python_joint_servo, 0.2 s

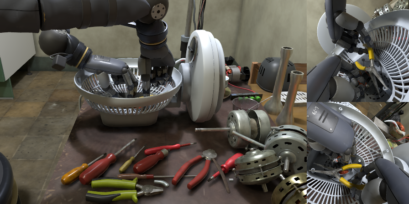R joints 82 -4 -77 25 88 -74 -51, 675 -6 88, -4 -30 -95, 22 93 -30, 0, tips 17 39 123, 21 58 125, 7 45 63, -10 43 56, -22 42 51. L joints 76 25 -101 99 -164 75 -83, 611 57 49, 32 3 -95, -94 -6 -33, 3, tips 16 -40 122, 24 -57 124, 6 -59 123, -10 -41 61, -21 -41 55. Torso joints 352. Camera 666 -646 396, 3 89 -45, 100 -2 2
right.servo_j([1.428, -0.077, -1.349, 0.438, 1.543, -1.296, -0.883])
right.gripper.move(0.000)
right.move_thumb(0.017, 0.039, 0.123)
right.move_index(0.021, 0.058, 0.125)
right.move_middle(0.007, 0.045, 0.063)
right.move_ring(-0.010, 0.043, 0.056)
right.move_little(-0.022, 0.042, 0.051)
left.servo_j([1.320, 0.440, -1.767, 1.735, -2.865, 1.313, -1.444])
left.gripper.move(0.003)
left.move_thumb(0.016, -0.040, 0.122)
left.move_index(0.024, -0.057, 0.124)
left.move_middle(0.006, -0.059, 0.123)
left.move_ring(-0.010, -0.041, 0.061)
left.move_little(-0.021, -0.041, 0.055)
torso.move(0.352)

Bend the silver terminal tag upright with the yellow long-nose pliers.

right.servo_j([1.425, -0.053, -1.338, 0.473, 1.548, -1.284, -0.877])
right.move_thumb(0.018, 0.056, 0.116)
right.move_index(0.020, 0.038, 0.117)
right.move_ring(-0.011, 0.043, 0.056)
right.move_little(-0.021, 0.041, 0.051)
left.servo_j([1.309, 0.438, -1.773, 1.721, -2.862, 1.301, -1.442])
left.move_thumb(0.015, -0.038, 0.122)
left.move_middle(0.006, -0.056, 0.124)
left.move_little(-0.021, -0.040, 0.055)
